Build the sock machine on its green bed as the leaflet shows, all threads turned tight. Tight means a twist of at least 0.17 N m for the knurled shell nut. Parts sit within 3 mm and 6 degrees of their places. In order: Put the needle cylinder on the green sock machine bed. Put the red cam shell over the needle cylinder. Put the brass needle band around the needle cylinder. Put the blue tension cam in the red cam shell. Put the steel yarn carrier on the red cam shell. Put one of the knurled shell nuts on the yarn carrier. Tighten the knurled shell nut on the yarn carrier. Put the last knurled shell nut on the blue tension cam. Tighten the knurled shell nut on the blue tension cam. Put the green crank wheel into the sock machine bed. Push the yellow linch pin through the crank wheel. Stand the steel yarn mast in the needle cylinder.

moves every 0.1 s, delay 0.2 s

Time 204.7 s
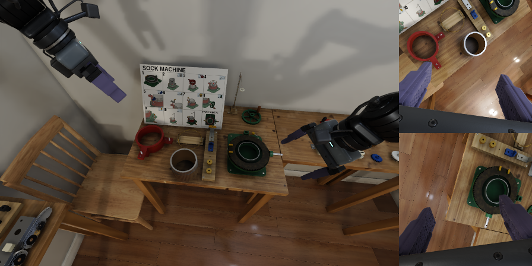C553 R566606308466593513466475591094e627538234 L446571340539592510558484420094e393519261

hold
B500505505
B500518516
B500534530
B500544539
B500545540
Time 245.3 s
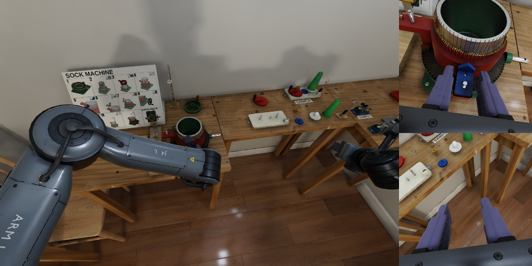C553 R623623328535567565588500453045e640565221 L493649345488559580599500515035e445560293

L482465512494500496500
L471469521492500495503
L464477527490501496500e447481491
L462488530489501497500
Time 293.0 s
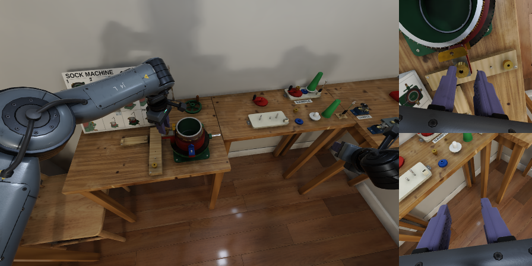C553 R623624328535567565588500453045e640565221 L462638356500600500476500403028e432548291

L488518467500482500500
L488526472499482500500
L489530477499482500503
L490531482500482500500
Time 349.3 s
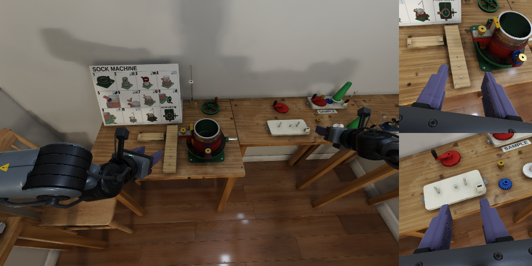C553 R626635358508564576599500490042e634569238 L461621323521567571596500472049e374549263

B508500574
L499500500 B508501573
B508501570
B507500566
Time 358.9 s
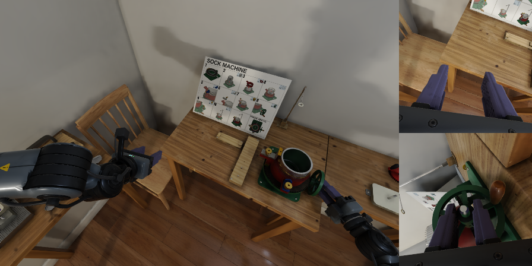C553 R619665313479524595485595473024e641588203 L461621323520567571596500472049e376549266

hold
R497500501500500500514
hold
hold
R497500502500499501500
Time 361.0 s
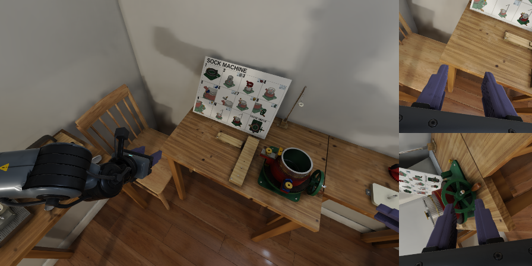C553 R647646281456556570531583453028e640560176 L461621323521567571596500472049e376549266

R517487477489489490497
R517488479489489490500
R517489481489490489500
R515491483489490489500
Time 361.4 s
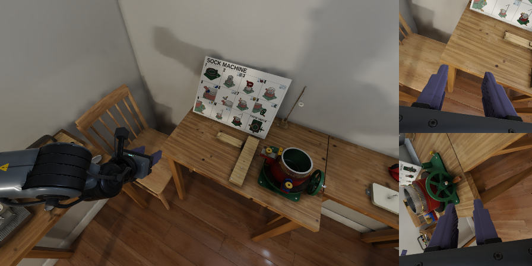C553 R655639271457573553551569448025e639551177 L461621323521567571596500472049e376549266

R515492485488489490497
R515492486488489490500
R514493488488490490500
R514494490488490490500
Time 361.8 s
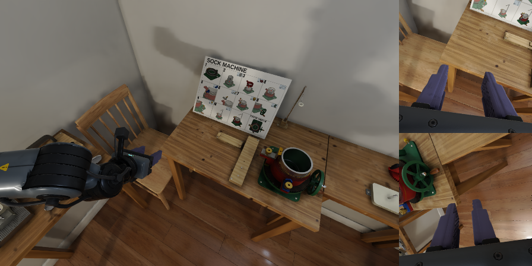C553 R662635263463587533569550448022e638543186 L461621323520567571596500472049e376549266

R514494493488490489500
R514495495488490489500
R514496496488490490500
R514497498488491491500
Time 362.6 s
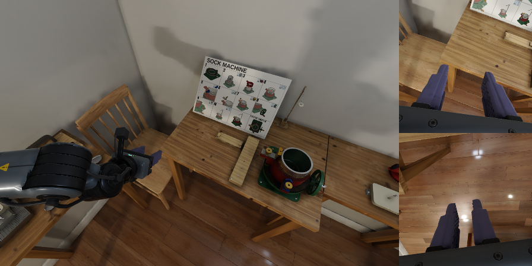C553 R675630259491599488593504464022e629529218 L461621323520567571596500472049e376549266

R501500499499500499500
hold
hold
hold
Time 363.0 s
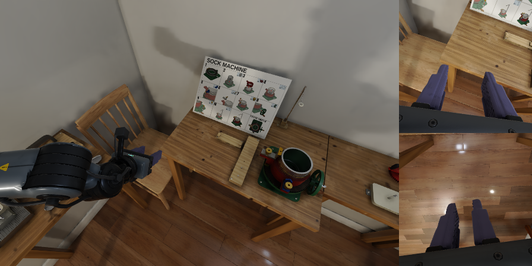C553 R677630259494598483594500467022e628529222 L461621323520567571596500472049e376549266

hold
R500500499
hold
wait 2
B500500503
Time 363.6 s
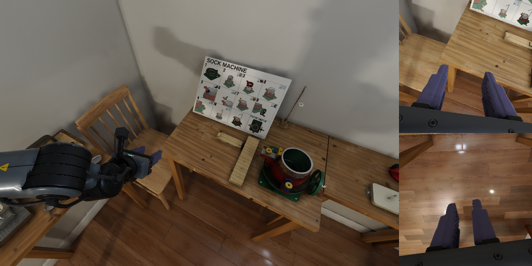C553 R677630259494598484594500466022e628529221 L461621323521567571596500472049e376549266

B499499512
B498498525
B497496538
B497495549
B496495559
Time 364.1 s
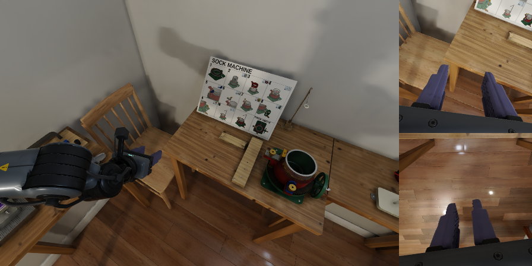C553 R677630259494598484594500466022e628529223 L461621323521567571596500472049e375549263

B496494566
B496493571
B495493573
B495493573
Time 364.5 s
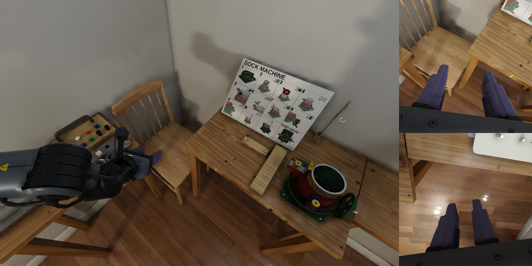C553 R677630259494598483594500466022e627529225 L461621323521567571596500472049e374549262

B496494570
B496494565
B496495558
B497496549
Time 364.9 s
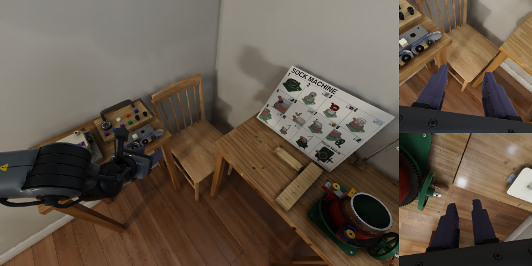C553 R677630259494598483594500466022e627529224 L461621323521567571596500472049e374549262

B498497538
B498498525
B499499511
hold
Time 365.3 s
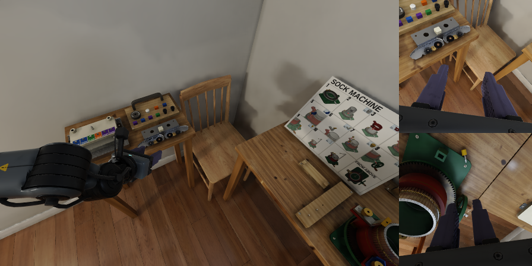C553 R677630259494598483594500466022e628529222 L461621323521567571596500472049e376549266

hold
hold
hold
hold
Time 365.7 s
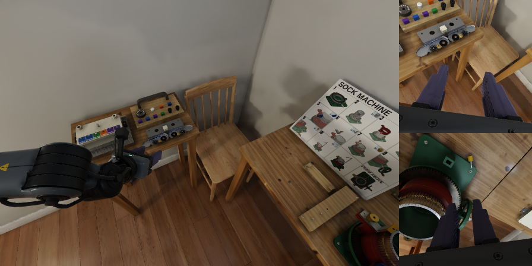C553 R677630259494598483594500466022e628529221 L461621323521567571596500472049e376549266

R496486508
R492472516
R490464522
R489463522
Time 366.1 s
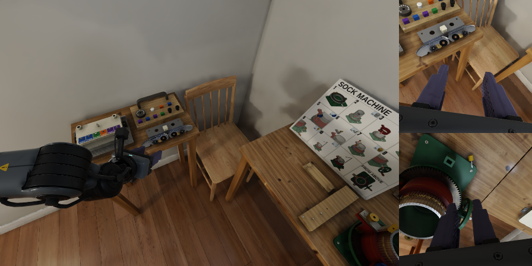C553 R675624263494598484594500466022e625526223 L461621323520567571596500472049e376549266

R490465520
R492471516
R495484509
R498496503
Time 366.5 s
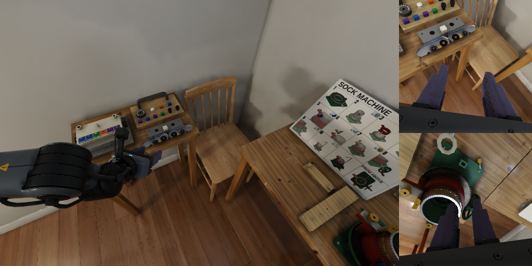C553 R671610271494599484594500466022e618520229 L461621323520567571596500472049e376549266

R500500500
hold
B499499500
B492495500
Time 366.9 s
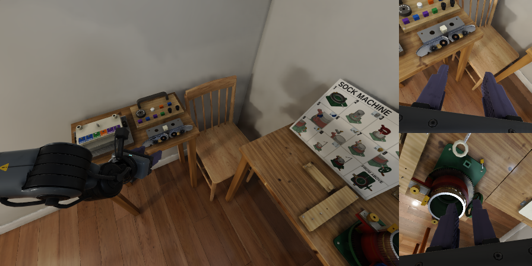C553 R670607272494598484594500466022e617519230 L461621323521567571596500472049e376549266

B480488499
B470482499
B470481499
B479486500
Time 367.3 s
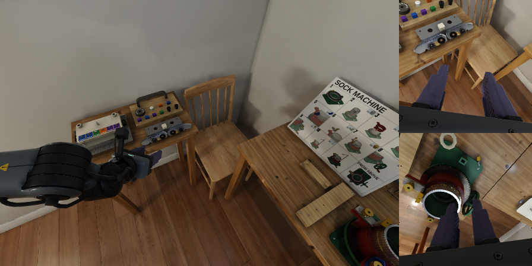C553 R670607272494598483594500466022e617519230 L461621323521567571596500472049e376549266

R499500502
hold
hold
hold
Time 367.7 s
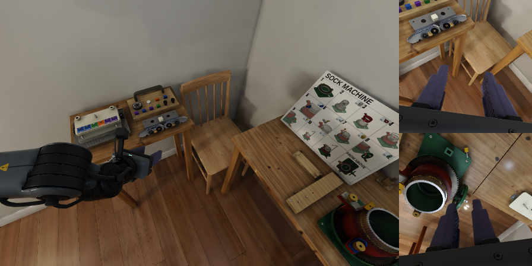C553 R670608272494598484594500466022e617519229 L461621323520567572596500472049e376549266

hold
hold
hold
R500503500e500503500 L500503500e500503500
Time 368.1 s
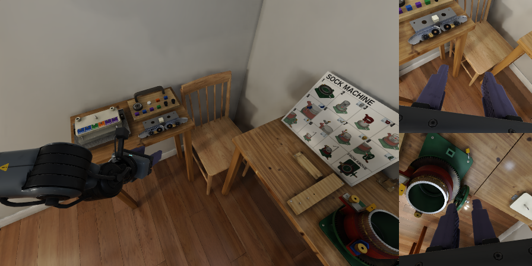C553 R670608272494598484594500466022e617519230 L461621323521567571596500472049e376549266

R500510500e500510500 L500510500e500510500
R500518500e500518500 L500518500e500518500
R500524500e501522500 L500524500e500523501
R500526500e502522499 L500526500e500524501
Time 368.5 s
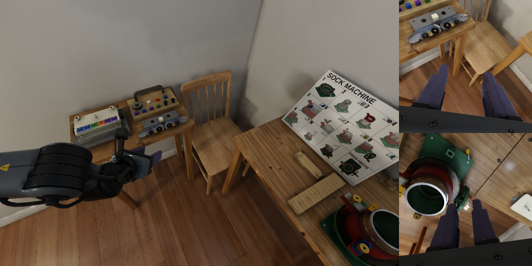C553 R670608272494598484594500466022e617518230 L461622323520567571596500472049e376548266

R500522500e501520499 L500522500e500521500
R500519500e500520500 L500519500e500519500
R500519500e500520500 L500519500e500520500
R500520500e500520500 L500520500e500520500
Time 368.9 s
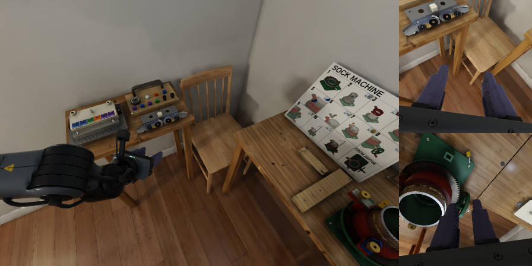C553 R670609272494598484594500466022e618520230 L461623323521567571596500472049e376550266

R500518500e499519500 L499518500e500519499
R500512500e497516500 L500511500e500515498
L500504500e500507499
hold
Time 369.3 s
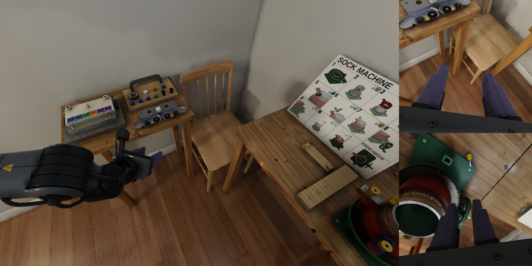C553 R670608272494598484594500466022e617519230 L461621323520567571596500472049e376549266

hold
hold
hold
R506518499502501500500
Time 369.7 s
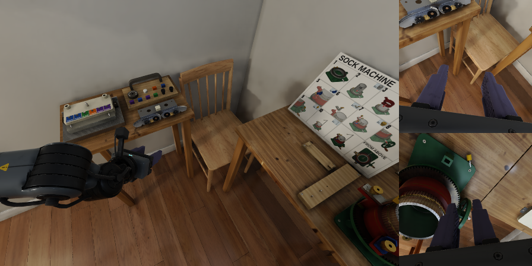C553 R670608272494598484594500466022e617519230 L461621323520567571596500472049e376549266

R511537499503502501500
R512547500
R511549504
R509550507
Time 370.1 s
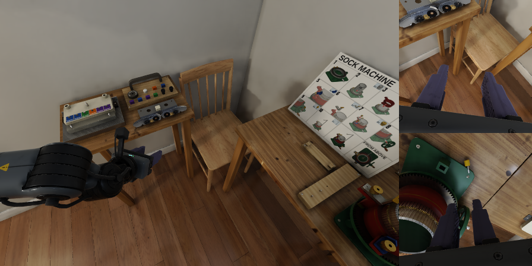C553 R674621272493599486594502465022e623527229 L461621323521567571596500472049e376549266

R508549509499499499500
R507545510
R505538511499498499500
R503522507
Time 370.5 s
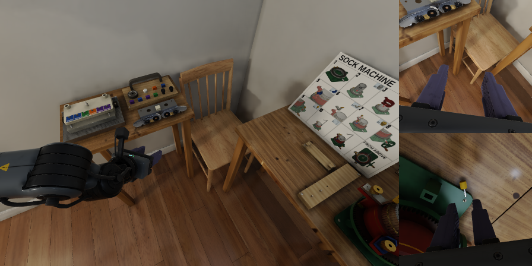C553 R678642276493599484594501466022e627541237 L461621323520567571596500472049e376549266

hold
hold
hold
hold
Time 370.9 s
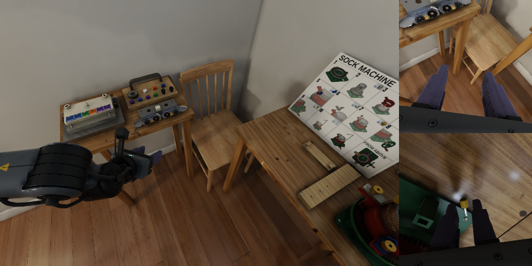C553 R678648277494599484594500467022e627545240 L461621323521567571596500472049e376549266

hold
R500500501
R500500502
hold
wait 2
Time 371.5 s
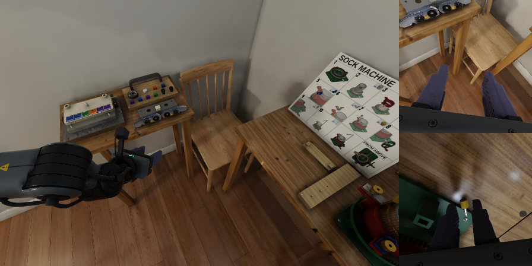C553 R678648278494599484594500467022e627545240 L461621323521567571596500472049e376549266

R500505499499500500500
R500510498
R499511499
R500510499
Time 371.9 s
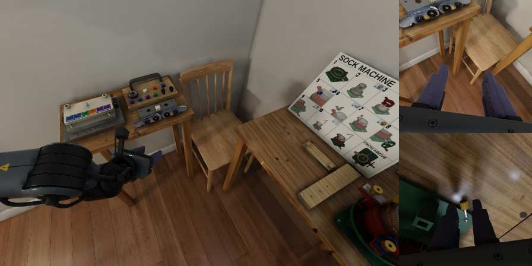C553 R678650277494598483594500467022e627547240 L461621323520567571596500472049e376549266

R501510500
R500510500
R500506500
R500502500
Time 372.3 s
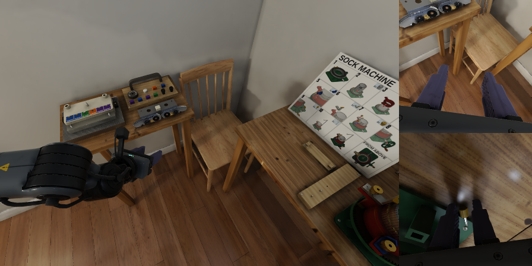C553 R678654277494598483594500467022e628550241 L461621323520567571596500472049e376549266

R500502500500501500477
hold
hold
hold
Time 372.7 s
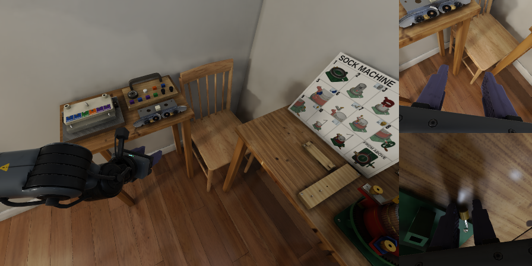C553 R678654277493598483594500466022e628550241 L461621323521567571596500472049e376549266

hold
hold
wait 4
R500487499
R500474499501499500500
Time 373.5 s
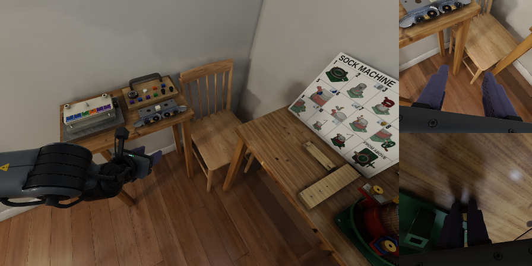C553 R678655277494598483594500466011e628550241 L461621323521567571596500472049e376549266

R501475502506495499500
R501485502510492498500
R501492500513490498500e513486463
R501494501515489498500e515491458
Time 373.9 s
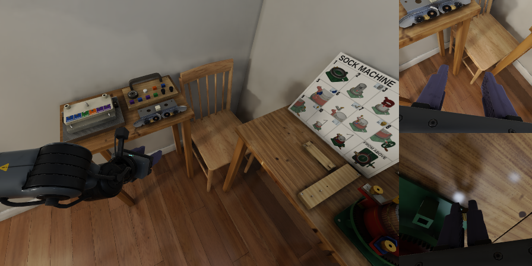C553 R678646278496599489596501471011e629541234 L461621323521567571596500472049e376549266

R501495500515489498500e514495456
R501495499515489499500e511497458
R501495497515489500500e510501459
R501494495514489500500
